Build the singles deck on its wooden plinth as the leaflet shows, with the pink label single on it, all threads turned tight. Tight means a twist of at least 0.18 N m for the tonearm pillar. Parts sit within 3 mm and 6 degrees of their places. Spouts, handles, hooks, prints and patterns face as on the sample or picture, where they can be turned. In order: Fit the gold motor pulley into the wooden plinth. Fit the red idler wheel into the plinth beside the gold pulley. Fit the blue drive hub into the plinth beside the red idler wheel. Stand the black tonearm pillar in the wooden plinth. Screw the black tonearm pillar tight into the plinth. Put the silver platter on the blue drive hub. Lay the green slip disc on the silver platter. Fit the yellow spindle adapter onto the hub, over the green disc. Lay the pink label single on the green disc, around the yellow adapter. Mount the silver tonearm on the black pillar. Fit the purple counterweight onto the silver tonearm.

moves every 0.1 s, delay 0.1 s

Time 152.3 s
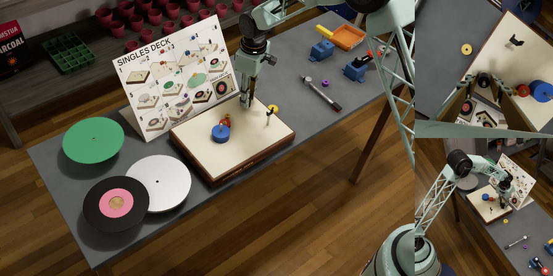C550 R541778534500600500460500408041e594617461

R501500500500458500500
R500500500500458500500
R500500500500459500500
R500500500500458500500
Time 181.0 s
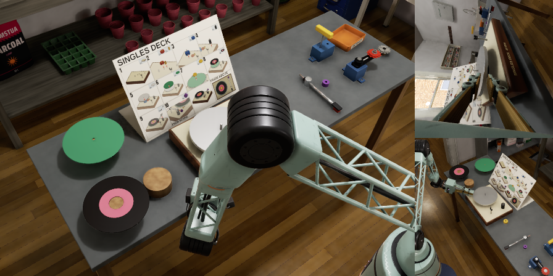C550 R509776460517524596496597476022e525644377

R500499498
hold
hold
hold
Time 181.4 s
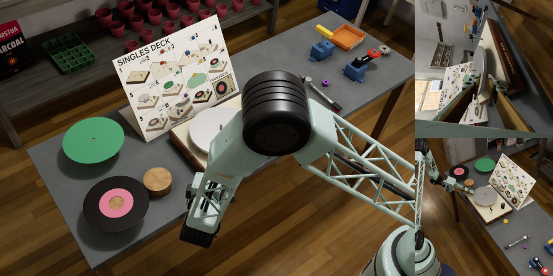C550 R509776459516532593495595468022e531636378

hold
R499501500
hold
hold
hold
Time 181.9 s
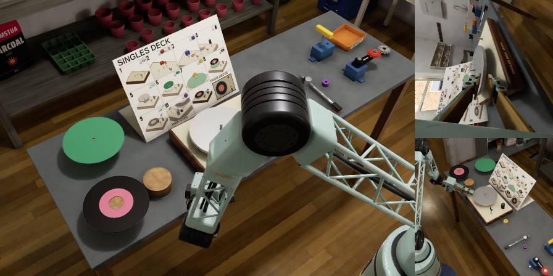C550 R509776459516532593495595468022e531636378

R498499494
R493497489500499500500
R479495489499495499500
R465494495497491498500
R460494499495486498500
